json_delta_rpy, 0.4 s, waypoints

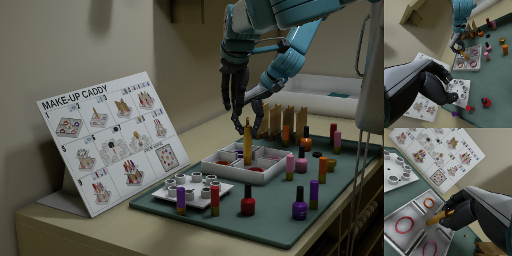R 457 1 121, 0 0 -100, 99 13 0, 16, tips 15 30 124, 24 61 125, 6 61 125. L 356 259 258, 0 0 -100, -71 71 0, 35, tips 15 -22 124, 24 -72 125, 6 -72 125. Base. Camera -208 1301 562, 52 -80 -28, -84 -54 -2

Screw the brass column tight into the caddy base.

{"right": {"position": {"x": 1.5, "y": -0.1, "z": 0.9}, "rotation": {"roll": 0.4, "pitch": 0.0, "yaw": -54.6}, "grip": 0.02, "thumb": {"thumb_x": 1.9, "thumb_y": 15.5, "thumb_z": -4.4}, "index": {"index_x": -1.1, "index_y": -5.4, "index_z": -1.8}, "middle": {"middle_x": -0.7, "middle_y": -8.6, "middle_z": -3.8}}, "left": {"position": {"x": -0.5, "y": 0.6, "z": -0.5}, "grip": 0.37, "thumb": {"thumb_x": 0.1, "thumb_y": 0.3, "thumb_z": 0.1}, "index": {"index_x": 0.0, "index_y": -0.1, "index_z": 0.0}, "middle": {"middle_x": 0.0, "middle_y": 0.4, "middle_z": 0.1}}}
